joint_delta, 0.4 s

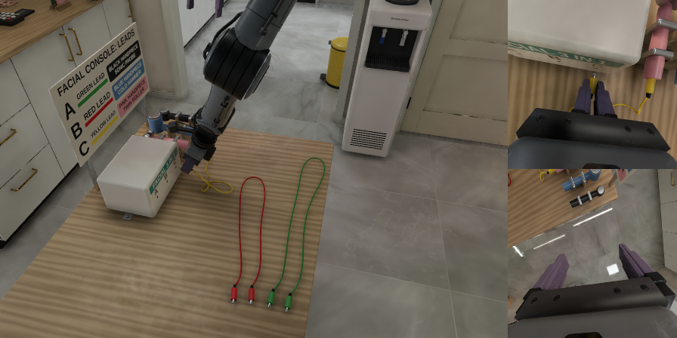R joints 30 -14 -24 77 18 -103 92, 565 12 386, 8 11 -99, 99 14 10, 94. L joints 10 47 -66 79 1 -38 -88, 375 364 61, 43 16 -89, 34 -94 0, 12. Torso joints 772. Base. Camera -256 948 816, 41 -61 -67, -83 -56 0

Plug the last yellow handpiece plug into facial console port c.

R501499501499500500500500 L515493509480478510503488 B500500500
